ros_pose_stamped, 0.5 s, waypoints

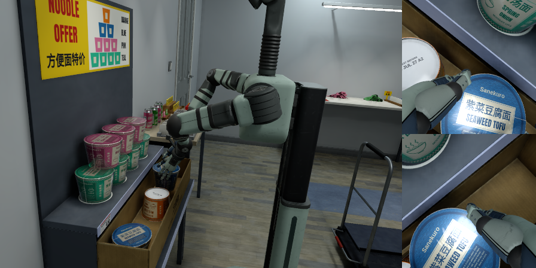R 457 -254 203, 14 87 -47, 24 -49 -84, 24, tips 51 78 71, 27 111 90, 4 120 94, -18 113 91. L 447 -210 204, 23 -87 -45, -40 -50 77, 25, tips 51 -79 70, 27 -111 90, 5 -122 93, -18 -109 93. Base. Camera 154 1096 773, 11 -95 -29, -99 -13 7
right_pose: {position: {x: 0.4570, y: -0.2540, z: 0.2027}, orientation: {x: -0.855, y: -0.067, z: -0.122, w: 0.499}}
right_gripper: {position: 0.0244}
right_thumb: {thumb_x: 0.0509, thumb_y: 0.0785, thumb_z: 0.0708}
right_index: {index_x: 0.0272, index_y: 0.1110, index_z: 0.0904}
right_middle: {middle_x: 0.0045, middle_y: 0.1198, middle_z: 0.0945}
right_ring: {ring_x: -0.0179, ring_y: 0.1128, ring_z: 0.0913}
left_pose: {position: {x: 0.4472, y: -0.2096, z: 0.2038}, orientation: {x: 0.842, y: -0.118, z: 0.203, w: 0.486}}
left_gripper: {position: 0.0255}
left_thumb: {thumb_x: 0.0505, thumb_y: -0.0787, thumb_z: 0.0701}
left_index: {index_x: 0.0274, index_y: -0.1112, index_z: 0.0902}
left_middle: {middle_x: 0.0049, middle_y: -0.1224, middle_z: 0.0931}
left_ring: {ring_x: -0.0179, ring_y: -0.1093, ring_z: 0.0934}
base: {forward: 0.0000, left: 0.0000, turn_left: 0.000}

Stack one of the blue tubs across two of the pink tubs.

right_pose: {position: {x: 0.4630, y: -0.2194, z: 0.3204}, orientation: {x: -0.854, y: -0.046, z: -0.136, w: 0.500}}
right_gripper: {position: 0.0091}
right_thumb: {thumb_x: 0.0507, thumb_y: 0.0786, thumb_z: 0.0707}
right_index: {index_x: 0.0272, index_y: 0.1062, index_z: 0.0943}
right_middle: {middle_x: 0.0045, middle_y: 0.1154, middle_z: 0.0980}
right_ring: {ring_x: -0.0180, ring_y: 0.1147, ring_z: 0.0884}
left_pose: {position: {x: 0.4550, y: -0.1791, z: 0.3231}, orientation: {x: 0.833, y: -0.141, z: 0.192, w: 0.500}}
left_gripper: {position: 0.0230}
left_thumb: {thumb_x: 0.0506, thumb_y: -0.0788, thumb_z: 0.0700}
left_index: {index_x: 0.0272, index_y: -0.1074, index_z: 0.0931}
left_middle: {middle_x: 0.0049, middle_y: -0.1230, middle_z: 0.0915}
left_ring: {ring_x: -0.0170, ring_y: -0.1060, ring_z: 0.0956}
base: {forward: 0.0000, left: -0.0001, turn_left: 0.000}
